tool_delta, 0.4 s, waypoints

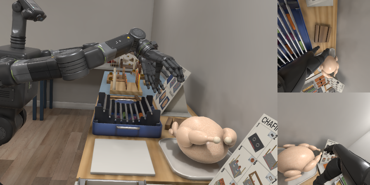R 132 194 1136, 27 94 -21, 75 -34 -56, 96, tips 15 -12 123, 21 105 124, 4 106 125, -12 107 122, -28 104 102. L 134 199 1438, 58 1 -82, -14 -98 -11, 49, tips 68 -88 86, 34 -146 93, 5 -157 97, -23 -146 96, -49 -124 82. Base. Camera 1349, 2 21 98, 100 -8 0

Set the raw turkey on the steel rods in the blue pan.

R500500500500501499500t500500500i500500501m500500500r500500500l500500500 L501501500500500500501t501499500i500499500m500501500r499499498l500499500 B526403527
